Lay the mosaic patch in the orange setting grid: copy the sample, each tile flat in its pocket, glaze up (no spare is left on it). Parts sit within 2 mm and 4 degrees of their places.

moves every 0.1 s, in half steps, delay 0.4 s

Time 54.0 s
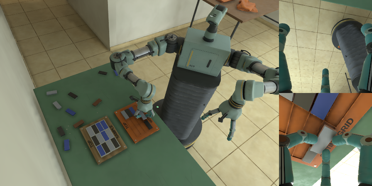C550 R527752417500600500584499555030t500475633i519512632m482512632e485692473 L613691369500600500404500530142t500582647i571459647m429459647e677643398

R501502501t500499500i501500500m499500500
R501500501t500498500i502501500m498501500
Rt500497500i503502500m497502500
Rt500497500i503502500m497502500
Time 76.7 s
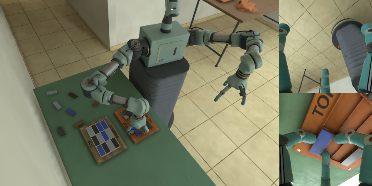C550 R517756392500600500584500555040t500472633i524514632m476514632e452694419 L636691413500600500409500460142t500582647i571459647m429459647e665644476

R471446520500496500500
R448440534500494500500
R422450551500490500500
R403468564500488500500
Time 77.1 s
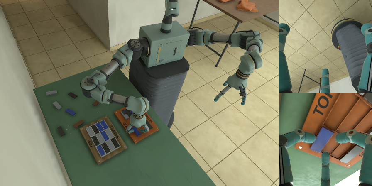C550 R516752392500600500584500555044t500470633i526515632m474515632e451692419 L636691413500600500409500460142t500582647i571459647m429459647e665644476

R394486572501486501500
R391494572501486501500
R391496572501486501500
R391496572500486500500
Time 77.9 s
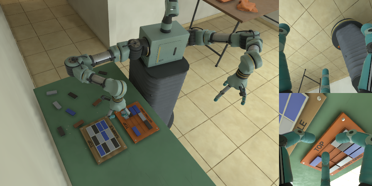C550 R485742411500600500576500566044t500470633i526515632m474515632e427683446 L636691413500600500409500460142t500582647i571459647m429459647e665644476

R390496573501486501500
R390496570500486500500e501470629
R390496570499486501500e509474623
R390498570499486501500e515478612
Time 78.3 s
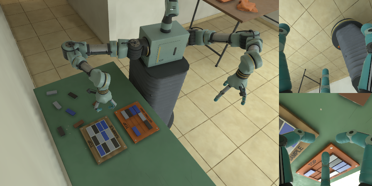C550 R464742424500600500570500572044t500470633i526515632m474515632e418678473 L636691413500600500409500459142t500582647i571459647m429459647e665644476

R391496572501486501500e519476599
R391498572500486500500
R392502570500486500500
R395510570499486501500
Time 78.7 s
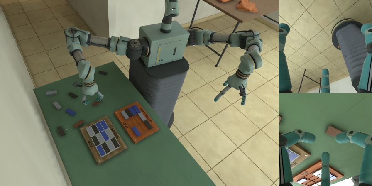C550 R443742437500600500563500578044t500470633i526515632m474515632e416672498 L636691413500600500409500459142t500582647i571459647m429459647e665644476

R410526559500488503500
R429542547500492503500e506520524
R455548530501494501500
R476542518
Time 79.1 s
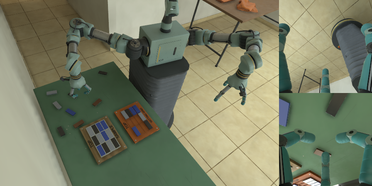C550 R423743449501600500556500583044t500470633i526515632m474515632e420668516 L636691413500600500409500460142t500582647i571459647m429459647e665644476

R491528508
R497516503
hold
hold
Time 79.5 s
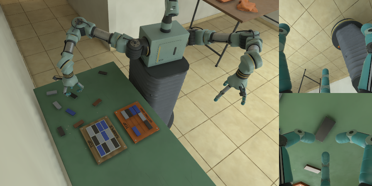C550 R410751457500600500551500586044t500470633i526515632m474515632e422670523 L636691413500600500409500459142t500582647i571459647m429459647e665644476

hold
R501512501
R503526500
R503530500
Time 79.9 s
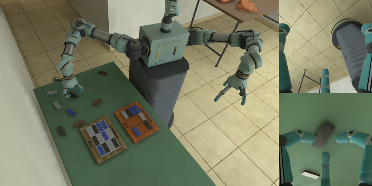C550 R409754457500600500551500586044t500470633i526515632m474515632e422672522 L636691413500600500409500460142t500582647i571459647m429459647e665644476

R501522501t500502500i497498500m503498500
Rt500509500i496498500m504498500
R500498503t500506500m504498500
Rt500505500i496498500m504498500
Rt500498499i496497500m504497500
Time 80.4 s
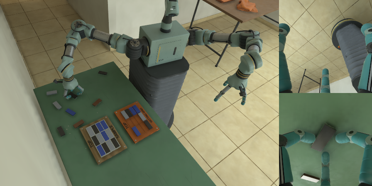C550 R410758457500600501551500586044t500470633i526515632m474515632e421674521 L636691413500600500409500459142t500582647i571459647m429459647e665644476

Ri496497500m504497500
Rt500501499i499499499m501499499
Rt500504499i498498498m502498498
hold
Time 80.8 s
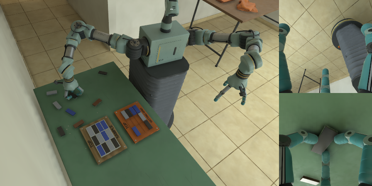C550 R410759457500600500551500586036t500475633i523514633m478514632e421674521 L636691413500600500409500460142t500582647i571459647m429459647e665644476

Rt500504499i498498499m502498499
hold
R502490504
R503482503
R506470500500502500500
R514462493
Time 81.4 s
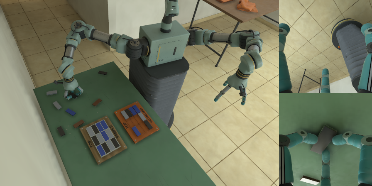C550 R410759457500600500551500586031t500475633i520512632m481512632e421674521 L636691413500600500409500459142t500582647i571459647m429459647e665644476

R536456484500504500500e500488497
R558454471499508499500
R582466458499512499500
R596478449500514500500
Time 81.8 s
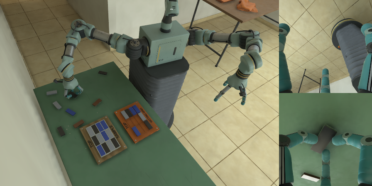C550 R410757457500600500551500586031t500475633i519512632m481512632e421673522 L636691413500600500409500460142t500582647i571459647m429459647e665644476

R606490444500514500500
R609496444500514500500e477524426
R609498444500514500500e478530414
R609496444499514499500
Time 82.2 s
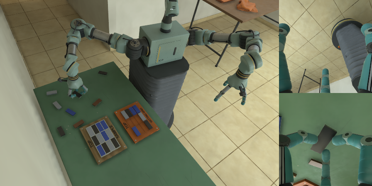C550 R421749451500600500556500583030t500475633i519512632m481512632e421671520 L636691413500600500409500459142t500582647i571459647m429459647e665644476

R609496444499514499500
R609496444499514499500
R607498445500514500500
R607498445500514500500
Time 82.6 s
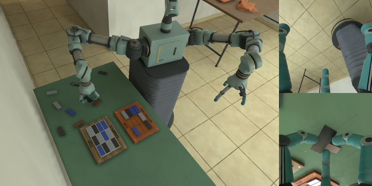C550 R441749440499600500563500577030t500475633i519512632m481512632e417674506 L636691413500600500409500460142t500582647i571459647m429459647e665644476

R609496444500514500500
R609496444499514499500
R609496444500514497500
R607498445500514497500
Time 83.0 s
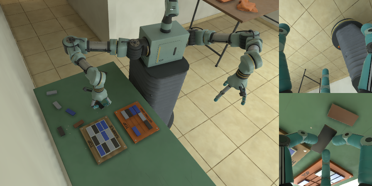C550 R462749430499600500570500571030t500475633i519512632m481512632e416678485 L636691413500600500409500460142t500582647i571459647m429459647e665644476

R607498445500514500500
R606498447500514500500
R598500450500512500500e573508388
R582504458499512499500e565502411
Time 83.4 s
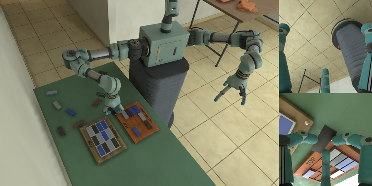C550 R482749419500600500576500565030t500475633i519512632m481512632e421682459 L636691413500600500409500460142t500582647i571459647m429459647e665644476

R562508469e554502436
R544512480499506499500e543510455
R526510488
R512506495
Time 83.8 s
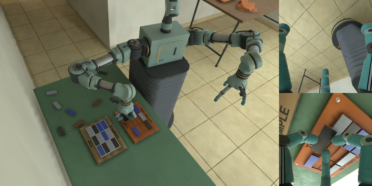C550 R501749409500600501581500558030t500475633i519512632m481512632e434685436 L636691413500600500409500460142t500582647i571459647m429459647e665644476

R503502500
hold
hold
hold
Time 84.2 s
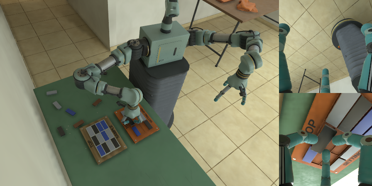C550 R508752405500600500583500555030t500475633i519512632m481512632e442685427 L636691413500600500409500459142t500582647i571459647m429459647e665644476

R500506503499502501500
R500516503
R500516503
R501510501500500500500t500503498
R501504501t500502499i500499500m500499500
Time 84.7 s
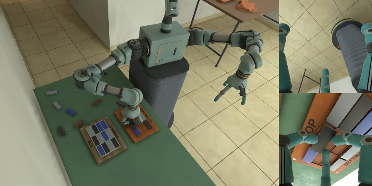C550 R509752405500600500583500555030t500475633i519512632m481512632e442686427 L636691413500600500409500460142t500582647i571459647m429459647e665644476

R501502501t500499499i503501500m497501500
R500500503t500497500i505502501m495502501
Rt500497500i505502501m495502501
hold
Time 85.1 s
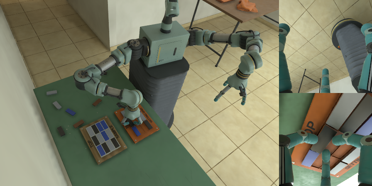C550 R508755405500600500584500554030t500475633i519512632m481512632e442687427 L636691413500600500409500459142t500582647i571459647m429459647e665644476

hold
Rm499500500
hold
hold
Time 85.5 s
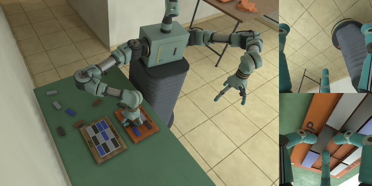C550 R509756405500600500584500554036t500473633i522513632m478513632e442687427 L636691413500600500409500460142t500582647i571459647m429459647e665644476

R501490501t500498500i502501500m498501500
R500482503
R492472501500504500500i502501500m498501500
R477468499500508500500
R450468493500516500500
R423474490500524500500
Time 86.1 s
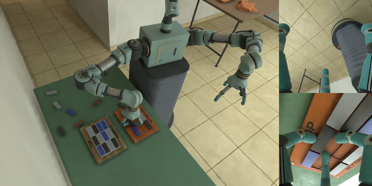C550 R508755405500600500584500554041t500471633i524514633m476514633e442687427 L636691413500600500409500460142t500582647i571459647m429459647e665644476

R397482486500532500500
R384490483500538500500
R379496483500538500500
R377498482499538501500
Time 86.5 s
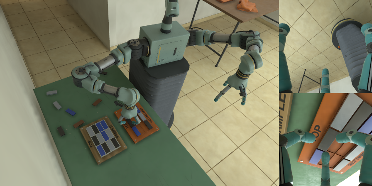C550 R503750404500600500587500549044t500470633i526515633m474515633e439685430 L636691413500600500409500460142t500582647i571459647m429459647e665644476

R377496482500538503500
R377496482500540503500
R377496482500540500500
R376498483500540500500
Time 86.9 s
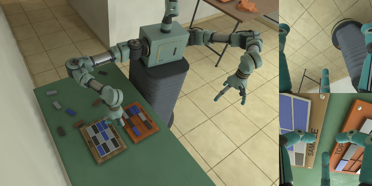C550 R481749400501600500596499527045t500470633i526515633m474515633e429684444 L636690413500600500409500460142t500582647i571459647m429459647e665644476

R376496483499540501500
R377496482499540501500
R377496482499538501500e496506510 Le497502495
R377498482499538501500
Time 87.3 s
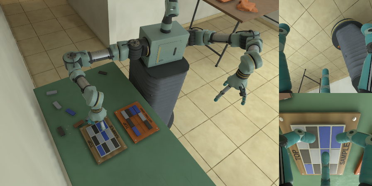C550 R461749396500600501600500505045t500470633i526515633m474515633e423682455 L636691413500600500409500459142t500582647i571459647m429459647e665644476

R377498482499538501500
R380500482500536503500
R391504484500524503500
R410510487
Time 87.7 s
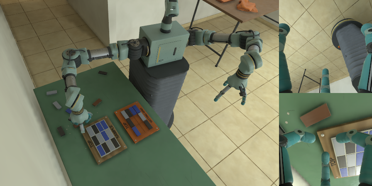C550 R435749392501600501597499477045t500470633i526515633m474515633e421681460 L636691413500600500409500459142t500582647i571459647m429459647e665644476

R433516491499502501500
R454520494
R474516499
R492510501
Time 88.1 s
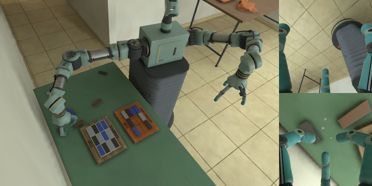C550 R413750388500600501591500458045t500470633i526515633m474515633e422682458 L636691413500600500409500460142t500582647i571459647m429459647e665644476

R499504501
hold
hold
hold
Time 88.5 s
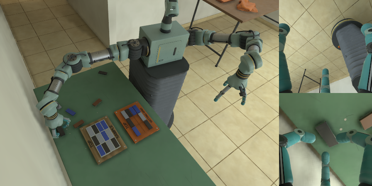C550 R405754386500600501591500458045t500470633i526515633m474515633e423683454 L636691413500600500409500460142t500582647i571459647m429459647e666644476

R502510504
R502524504
R502528504
R500520503t500506500i496498500m504498500
R501508501i495497500m504497500
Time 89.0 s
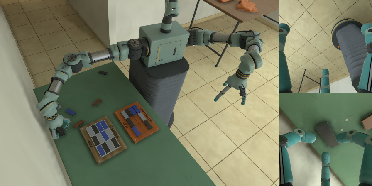C550 R405754386500600500591500458045t500470633i526515633m474515633e424683453 L636691413500600500409500459142t500582647i571459647m429459647e666644476

Rt500506500m504497500
Rt500504500i495497500m504497500
Rt500501500i500500499m505498500
Rt500500499i497498498m503499499
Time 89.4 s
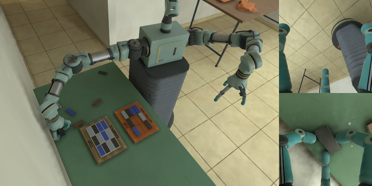C550 R405759386500600500591500458040t500473633i525515633m475514633e424683453 L636691413500600500409500459142t500582647i571459647m429459647e665644476

Rt500501498i495497497m503499498
R500496503t500502498i494496497m503499497
Rm503499498
Ri495497498
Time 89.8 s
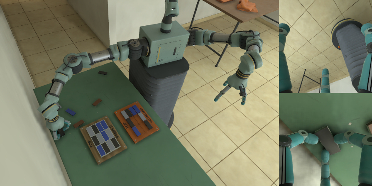C550 R405759386500600500591500458034t500476633i523514633m479511633e424684452 L636691413500600500409500460142t500582647i571459647m429459647e666644476

R502494504
R503488503
R503478503
R507468501
